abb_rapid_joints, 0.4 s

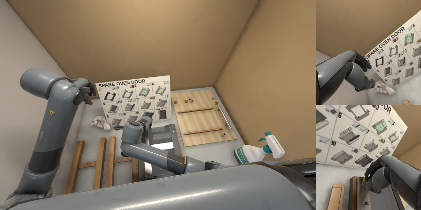R joints 8 4 -61 94 -29 -95 91, 421 26 60, 0 -1 -100, 86 -50 1, 14, tips 18 31 123, 25 62 125, 6 60 125, -14 43 56. L joints 7 31 -10 135 20 -97 29, 499 241 284, 0 0 -100, -100 1 0, 35, tips 17 -21 123, 26 -72 125, 6 -73 125, -13 -40 66. Torso joints 797. Base. Camera 121 -10 711, 57 -8 -82, -14 -99 0
T_ROB_R: MoveAbsJ [7.7,4.1,-61.2,93.8,-28.9,-95.4,90.8], vmax, fine, tool0;
T_ROB_R: g_MoveTo 14.2;
T_ROB_R: Set_thumb [17.8,30.5,123.4];
T_ROB_R: Set_index [24.9,61.9,124.6];
T_ROB_R: Set_middle [5.6,60.4,124.5];
T_ROB_R: Set_ring [-13.6,42.8,56.3];
T_ROB_L: MoveAbsJ [7.4,30.6,-9.8,134.6,19.7,-97.3,29.2], vmax, fine, tool0;
T_ROB_L: g_MoveTo 34.8;
T_ROB_L: Set_thumb [16.7,-21.1,123.3];
T_ROB_L: Set_index [25.8,-72.2,124.8];
T_ROB_L: Set_middle [5.6,-72.7,124.5];
T_ROB_L: Set_ring [-13.1,-40.1,66.3];
Set_torso [796.7];
Set_base [0.0,0.0,0.0];

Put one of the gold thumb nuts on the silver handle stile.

T_ROB_R: MoveAbsJ [7.7,4.0,-61.1,94.0,-28.9,-95.6,90.7], vmax, fine, tool0;
T_ROB_R: g_MoveTo 0.0;
T_ROB_R: Set_thumb [17.8,37.5,121.4];
T_ROB_R: Set_index [24.8,58.8,123.7];
T_ROB_R: Set_middle [5.6,56.2,122.9];
T_ROB_R: Set_ring [-13.5,42.8,56.2];
T_ROB_L: g_MoveTo 34.7;
T_ROB_L: Set_thumb [16.6,-21.2,123.3];
T_ROB_L: Set_index [25.9,-73.1,124.2];
T_ROB_L: Set_middle [5.6,-73.2,124.3];
T_ROB_L: Set_ring [-13.2,-40.0,66.3];
Set_base [-0.1,0.0,0.0];
